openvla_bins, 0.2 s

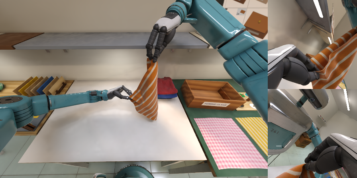R 69 -106 302, -28 84 46, -64 20 -74, 0, tips 13 40 125, 22 50 126, 4 47 123. L -16 47 496, 85 45 -27, -53 72 -45, 0, tips 15 -42 124, 22 -50 126, 5 -47 125. Base. Head 0 46. Camera 1337, 0 -70 -72

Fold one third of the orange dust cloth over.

132 130 130 127 135 137 1 128 128 128 128 128 128 128 128 128 116 120 119 148 135 138 0 128 128 128 128 128 128 128 128 128 128 128 128 128 128
